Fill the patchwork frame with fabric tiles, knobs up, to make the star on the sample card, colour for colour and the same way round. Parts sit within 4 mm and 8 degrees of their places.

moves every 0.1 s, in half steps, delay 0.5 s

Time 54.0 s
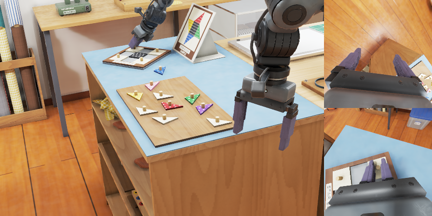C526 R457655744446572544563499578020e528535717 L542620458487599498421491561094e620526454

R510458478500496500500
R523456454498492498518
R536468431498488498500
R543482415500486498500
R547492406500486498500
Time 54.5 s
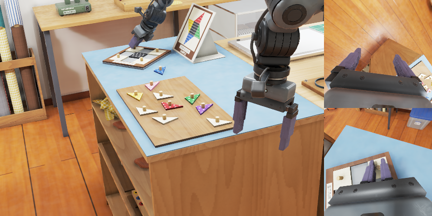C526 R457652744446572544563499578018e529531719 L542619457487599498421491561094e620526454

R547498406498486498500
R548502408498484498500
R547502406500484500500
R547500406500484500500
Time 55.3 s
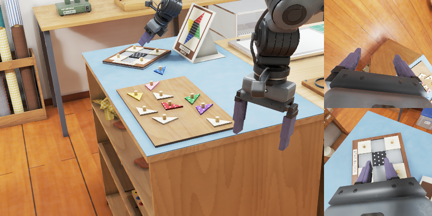C526 R473643711441574532547500588036e533523724 L542620458487599498421491561094e620526454

R538506427500488498500
R527510445500490500500
R519514463498494500500
R509510484
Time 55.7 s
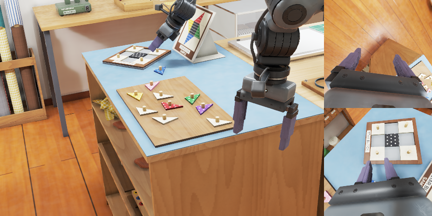C526 R483643690438575524537500593036e532528722 L542620458487599498421491561094e620526455

R502502498500498500500
hold
R500500500
R500502500
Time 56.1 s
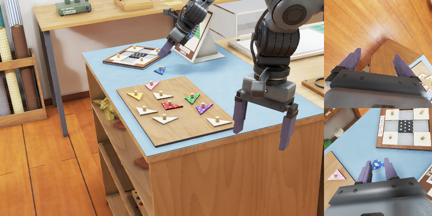C526 R491645675437575519529500596036e530535718 L542619457487599498421491561094e620526455

R492512502
R484522503
R480530504
R481532506
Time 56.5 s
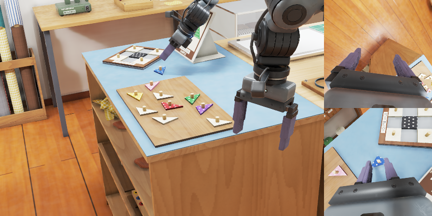C526 R491646674437576518528500596036e530535717 L542620458487599498421491561094e620526455

R481530506
R484524503
R488516503
R495510503
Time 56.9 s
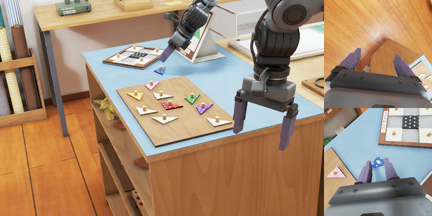C526 R489649674437575518528500596036e530538716 L542620458487599498421491561094e620526455

R498506500
hold
hold
R500498500500500500464
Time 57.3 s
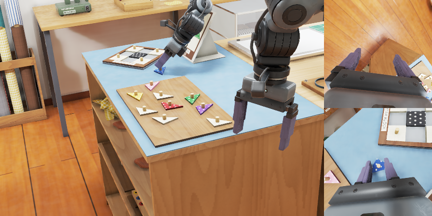C526 R485655675437575518528500596036e529540714 L542619457487599498421491561094e620526455

hold
R500500500
hold
hold
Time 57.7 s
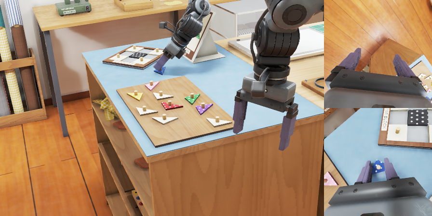C526 R485656676437576518528500596036e529541713 L542620457487599498421491561094e620526455

hold
hold
hold
hold
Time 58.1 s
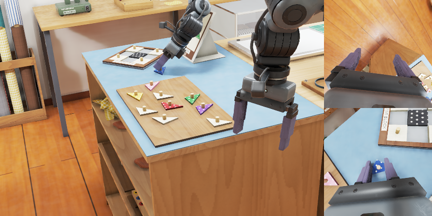C526 R485656676437576518528500596027e529541713 L542620458487599498421491561094e620526455

hold
R500488500
R498474502500502500500
R490456510500510500500
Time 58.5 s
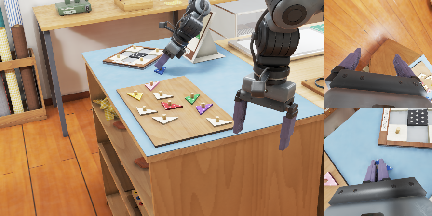C526 R485656676437576518528500596010e529541713 L542620458487599498421491561094e620526455

R482444520498518500500
R474454530498524498500
R470472539498530498500
R468484540496534499500
R468492540495536497500
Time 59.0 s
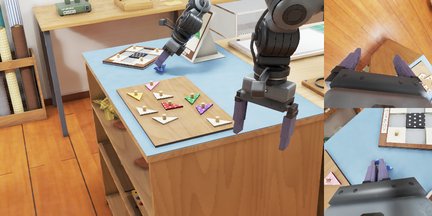C526 R484651677438576520531500595010e529537716 L542620457487599498421491561094e620526455

R468498542497536497500
R468500542497534497500
R468500540497534497500
R468500542497534497500
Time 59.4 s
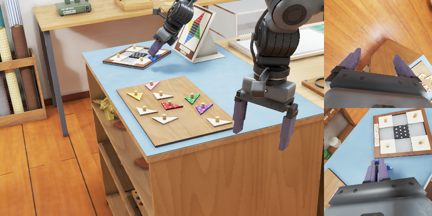C526 R478643684444576531551503586010e531531720 L542620458487599498421491561094e620526455

R468500542499536496500
R470500539499536496500e480524474
R469502537497534497500e480522474
R468500540497534497500
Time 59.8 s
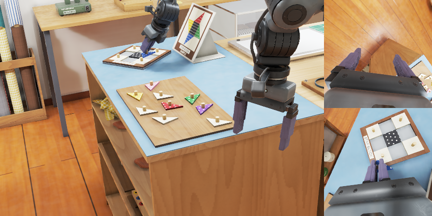C526 R470643693455579542572503570010e530533718 L542620458487599498421491561094e620526455

R470502541497534495500
R469502537499534496500
R470506533499532496500
R476512530497526497500
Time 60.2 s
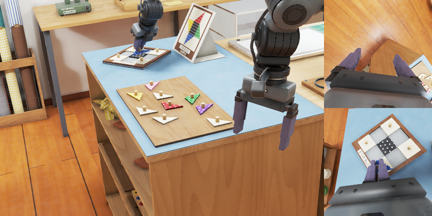C526 R463643702469580551588503548010e527538713 L542619457487599498421491561094e620526455

R482518522499518496500
R491522514500512498500
R495516505500506500500
hold
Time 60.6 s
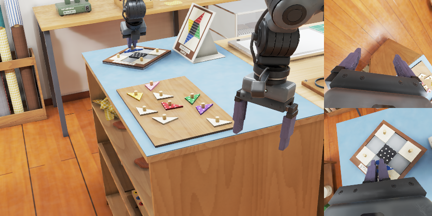C526 R457644711486582555597500524010e522544705 L542619457487599498421491561094e620526455

hold
hold
R502508500
R500516500
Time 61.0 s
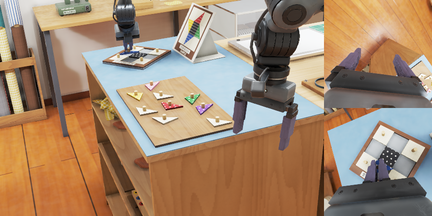C526 R454648714494583556599499513010e518547699 L542619457487599498421491561094e620526455

R500518500
R500514500
R500512500
R500510500
